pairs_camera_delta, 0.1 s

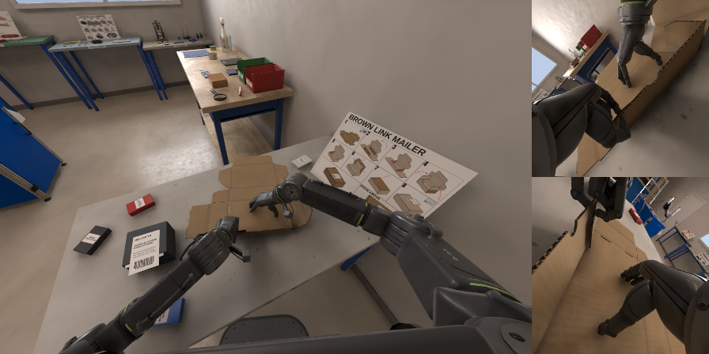R -7 137 684, -2 67 75, -97 -19 14, 81, tips 13 -8 103, 18 90 104, 3 90 105, -10 89 102, -23 88 86. L -100 188 588, 1 57 82, -9 82 -57, 1, tips 14 -30 88, 16 -50 88, 5 -37 55, -8 -33 50, -18 -33 45. Base. Camera 609, 0 -68 -73

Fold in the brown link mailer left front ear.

R: position x=+1 y=+7 z=+7 rotation rx=-0.8 ry=+1.1 rz=-0.8 thumb thumb_x=+0 thumb_y=+2 thumb_z=+0 index index_x=+0 index_y=+0 index_z=+0 middle middle_x=-1 middle_y=+0 middle_z=+1 ring ring_x=+0 ring_y=+0 ring_z=+0 little little_x=+0 little_y=+0 little_z=+0 | L: position x=+5 y=+3 z=+2 rotation rx=-0.1 ry=+0.1 rz=+0.2 grip=-1 thumb thumb_x=+1 thumb_y=-3 thumb_z=-1 index index_x=+1 index_y=+2 index_z=+0 middle middle_x=+0 middle_y=-1 middle_z=-2 ring ring_x=+0 ring_y=-1 ring_z=-1 little little_x=+0 little_y=-1 little_z=-1 | base forward=+0 left=+0 turn_left=+0.0
